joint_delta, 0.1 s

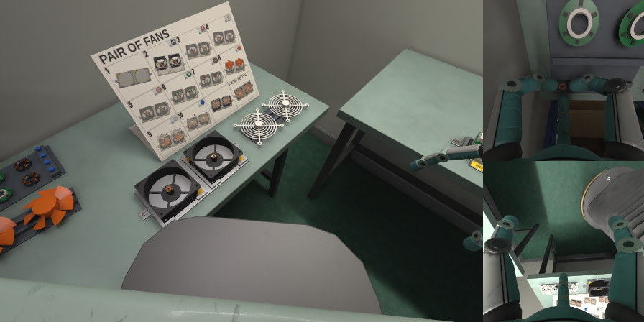R joints 110 80 -91 137 -117 125 91, 297 -354 196, 0 0 -100, -24 97 0, 142, tips 0 -82 147, 71 41 147, -71 41 147. L joints 68 85 -85 50 -106 89 -162, 299 763 19, 0 0 -100, -16 -99 0, 21, tips 0 18 132, 16 -9 132, -16 -9 132. Torso joints 318. Base. Camera 96 7 542, 57 5 -82, 8 -100 0

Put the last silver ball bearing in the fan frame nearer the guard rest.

L487496497495517483503501t500500500i500500500m500500500 B500500500
